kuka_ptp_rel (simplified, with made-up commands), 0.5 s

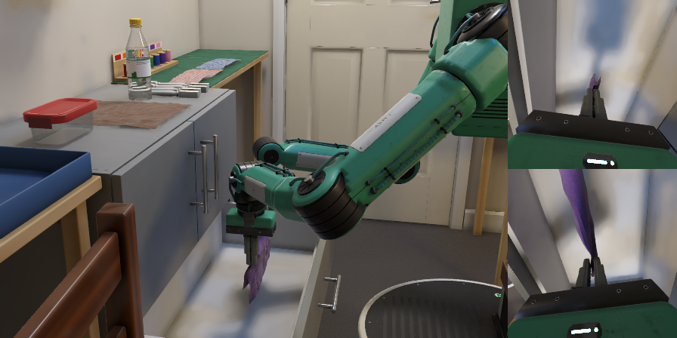R joints 19 0 -25 84 7 -101 115, 550 -87 478, 0 -1 -100, 100 1 0, 8. L joints 46 27 -76 86 53 -81 -32, 546 116 478, -1 0 -100, 100 1 -1, 2. Torso joints 449. Base. Camera 258 1330 1127, 21 -92 -32, -97 -23 0

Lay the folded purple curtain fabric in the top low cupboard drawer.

R: PTP_REL {A1 2.89, A2 -1.27, A3 0.34, A4 -8.22, A5 -0.15, A6 5.00, A7 -0.92}
R: GRIP(4.3)
L: PTP_REL {A1 0.07, A2 -2.30, A3 0.12, A4 -7.51, A5 0.29, A6 3.14, A7 -4.31}
L: GRIP(0.0)
